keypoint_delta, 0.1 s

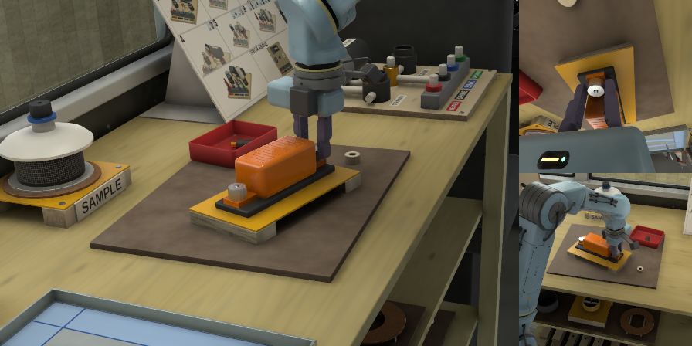R 59 406 1072, -1 100 0, 74 1 -68, 27. Camera 1331, -2 38 93, 100 6 0

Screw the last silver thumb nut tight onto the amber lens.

R501500505491500484509500514
